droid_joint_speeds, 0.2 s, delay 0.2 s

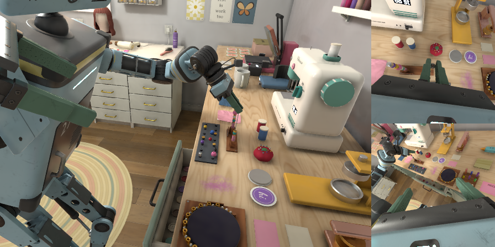R joints 36 81 59 136 -55 94 35, 268 -319 410, 62 48 -62, 49 -86 -17, 110. L joints 88 31 -54 105 -136 85 39, 615 129 173, 64 -19 -75, -30 -95 -2, 12. Torso joints 441. Base. Camera 406 -601 529, 3 86 -50, 100 -1 4

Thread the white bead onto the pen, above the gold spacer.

[0.00, 0.00, 0.00, 0.00, 0.00, 0.00, 0.00, 0.00, -0.03, 0.01, -0.01, 0.00, -0.02, -0.03, 0.00, 0.92, 0.000, 0.000, 0.000, 0.00]
